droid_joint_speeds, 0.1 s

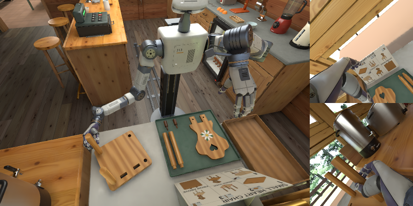R joints 5 16 61 79 87 -50 2, 479 -633 138, 91 41 -6, 42 -91 6, 23, tips 20 32 124, 22 70 126, 4 69 125, -10 42 57, -22 42 51. L joints 108 6 -70 68 65 -98 57, 625 -31 501, 0 0 -100, -100 0 0, 96, tips 15 12 123, 21 -106 124, 4 -106 125, -13 -107 122, -28 -104 102. Torso joints 719. Base. Camera 913 -380 916, -64 14 -76, 23 97 -1

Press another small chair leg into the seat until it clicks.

[0.02, -0.01, 0.02, -0.09, 0.05, -0.01, -0.12, 0.90, -0.010, -0.210, 0.080, 0.000, 0.120, 0.040, -0.010, 0.100, 0.040, 0.000, 0.000, 0.000, 0.000, 0.000, 0.000, 0.00, 0.00, 0.00, 0.00, 0.00, 0.00, 0.00, 0.00, 0.000, 0.000, 0.000, 0.000, 0.000, 0.000, 0.000, 0.000, 0.000, 0.000, 0.000, 0.000, 0.000, 0.000, 0.000, 0.000, 0.000, 0.000, 0.00]
